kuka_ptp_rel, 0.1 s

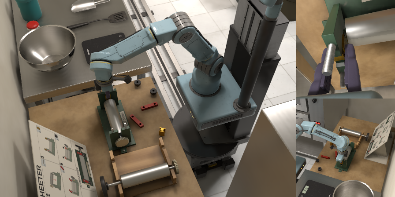R joints -28 28 -24 81 -14 87 -23, 584 117 103, 0 0 -100, -2 100 0, 18. Torso joints 349. Camera 659 1011 1197, -17 -59 -79, -95 30 -2

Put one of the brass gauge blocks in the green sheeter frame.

PTP_REL {A1 -0.02, A2 0.04, A3 0.03, A4 0.44, A5 0.26, A6 -0.61, A7 0.19}
GRIP(9.4)
